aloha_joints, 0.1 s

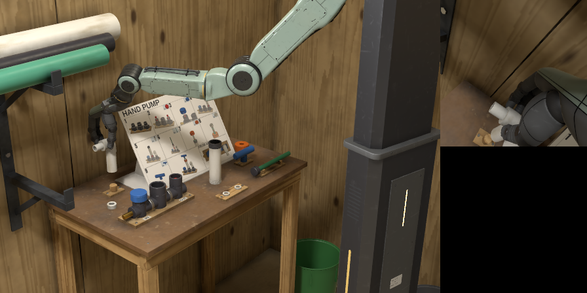R joints -42 35 56 -19 -60 34, 644 456 970, 0 0 -100, 97 24 0, 28, tips 19 31 148, 31 79 150, 8 79 150, -14 52 67. Torso joints 825. Base. Camera -1163 1301 1801, 75 -53 -40, -58 -81 0
[-0.736, 0.614, 0.981, -0.338, -1.039, 0.585, 0.25, 0.019, 0.031, 0.148, 0.031, 0.079, 0.150, 0.008, 0.079, 0.150, -0.014, 0.052, 0.067, 0.825, 0.000, 0.000, 0.000]

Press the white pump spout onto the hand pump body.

[-0.736, 0.619, 0.956, -0.342, -1.020, 0.593, 0.12, 0.024, 0.069, 0.133, 0.028, 0.058, 0.143, 0.007, 0.060, 0.142, -0.014, 0.052, 0.068, 0.836, 0.000, 0.000, 0.000]
